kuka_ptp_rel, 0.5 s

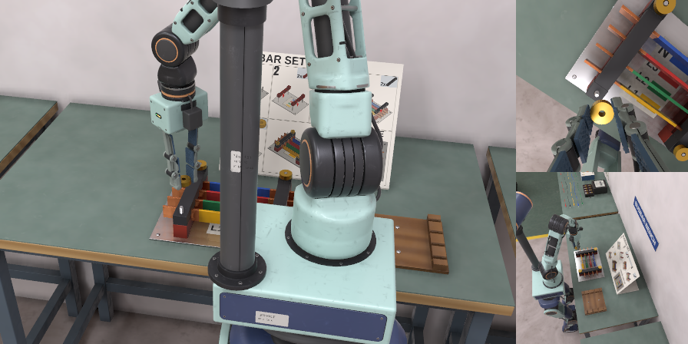R joints -18 21 44 127 -23 41 -154, 236 305 155, 0 -2 -100, 78 -62 1, 28. Torso joints 431. Base. Camera -785 10 860, 83 12 -55, 16 -99 3

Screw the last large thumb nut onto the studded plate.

PTP_REL {A1 -4.07, A2 6.76, A3 -2.83, A4 0.72, A5 -9.64, A6 -4.79, A7 -2.77}
GRIP(16.3)
